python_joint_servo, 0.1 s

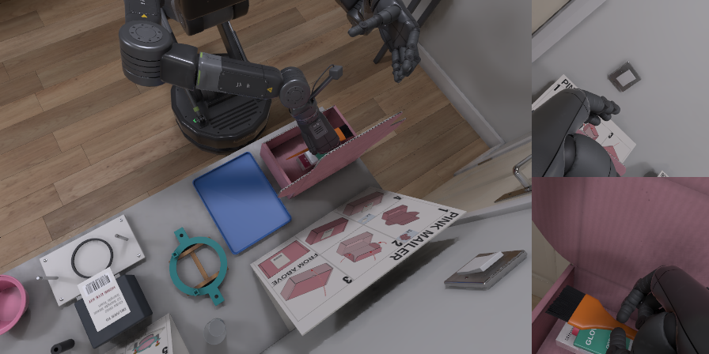R joints 118 21 -109 83 78 -46 78, 643 11 103, -1 35 -94, 100 3 0, 1, tips 18 34 107, 19 55 108, 6 45 64, -10 42 57, -22 42 52. L joints 76 25 -27 109 40 -58 113, 606 52 403, 34 -94 6, -94 -34 0, 96, tips 15 12 123, 21 -106 124, 4 -106 125, -13 -107 122, -28 -104 102. Torso joints 165. Base. Camera 822 -371 851, -22 23 -95, 50 86 9
right.servo_j([2.058, 0.359, -1.900, 1.457, 1.363, -0.809, 1.367])
right.gripper.move(0.001)
right.move_thumb(0.018, 0.034, 0.107)
right.move_index(0.019, 0.055, 0.108)
right.move_middle(0.006, 0.045, 0.064)
right.move_ring(-0.010, 0.042, 0.057)
right.move_little(-0.022, 0.042, 0.052)
left.servo_j([1.330, 0.428, -0.467, 1.903, 0.690, -1.013, 1.966])
left.gripper.move(0.096)
left.move_thumb(0.015, 0.012, 0.123)
left.move_index(0.021, -0.106, 0.124)
left.move_middle(0.004, -0.106, 0.125)
left.move_ring(-0.013, -0.107, 0.122)
left.move_little(-0.028, -0.104, 0.102)
torso.move(0.165)
base.move(0.000, 0.000, 0.000)

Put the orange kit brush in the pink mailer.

right.servo_j([2.026, 0.353, -1.910, 1.459, 1.318, -0.790, 1.398])
right.gripper.move(0.000)
right.move_thumb(0.018, 0.038, 0.105)
right.move_index(0.019, 0.051, 0.106)
right.move_ring(-0.010, 0.041, 0.057)
right.move_little(-0.021, 0.041, 0.052)
